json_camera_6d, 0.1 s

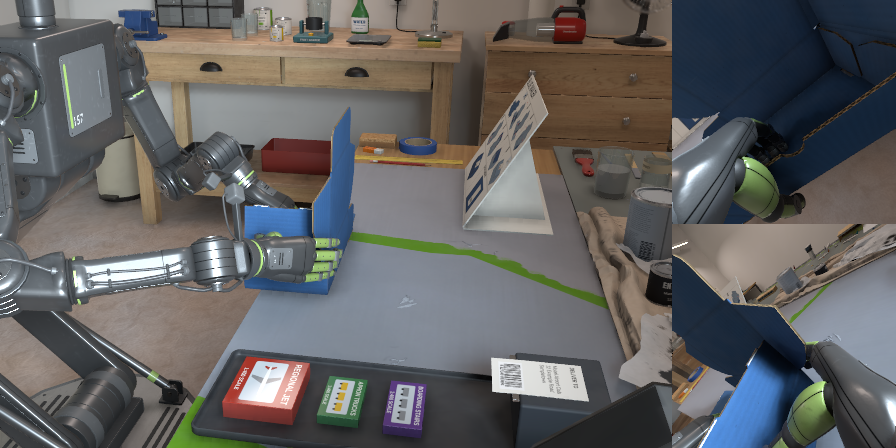R -67 31 1238, 5 -10 99, 99 10 -4, 96, tips 17 -20 119, 21 114 120, 4 115 121, -12 115 117, -28 112 96. L -117 46 1431, 8 93 37, -98 0 20, 56, tips 15 -13 125, 21 -83 125, 3 -84 124, -12 -77 121, -28 -79 109. Base. Camera 1324, 0 -92 -38
{"right": {"position": [-0.067, 0.031, 1.238], "rotation": [0.092, -0.991, -0.101, 0.995, 0.096, -0.039], "gripper": 0.096, "thumb": [0.017, -0.020, 0.119], "index": [0.021, 0.114, 0.120], "middle": [0.004, 0.115, 0.121], "ring": [-0.012, 0.115, 0.117], "little": [-0.028, 0.112, 0.096]}, "left": {"position": [-0.117, 0.046, 1.431], "rotation": [-0.185, 0.374, -0.909, -0.980, 0.004, 0.201], "gripper": 0.056, "thumb": [0.015, -0.013, 0.125], "index": [0.021, -0.083, 0.125], "middle": [0.003, -0.084, 0.124], "ring": [-0.012, -0.077, 0.121], "little": [-0.028, -0.079, 0.109]}, "base": [0.000, 0.000, 0.000]}

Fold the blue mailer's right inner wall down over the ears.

{"right": {"position": [-0.066, 0.029, 1.246], "rotation": [0.138, -0.984, -0.113, 0.976, 0.154, -0.153], "gripper": 0.096, "thumb": [0.017, -0.020, 0.119], "index": [0.021, 0.114, 0.119], "middle": [0.004, 0.115, 0.121], "ring": [-0.012, 0.115, 0.117], "little": [-0.028, 0.112, 0.096]}, "left": {"position": [-0.120, 0.052, 1.435], "rotation": [-0.187, 0.378, -0.907, -0.981, -0.019, 0.194], "gripper": 0.054, "thumb": [0.015, -0.013, 0.124], "index": [0.021, -0.081, 0.125], "middle": [0.004, -0.082, 0.125], "ring": [-0.012, -0.077, 0.121], "little": [-0.028, -0.079, 0.109]}, "base": [0.000, 0.000, 0.000]}
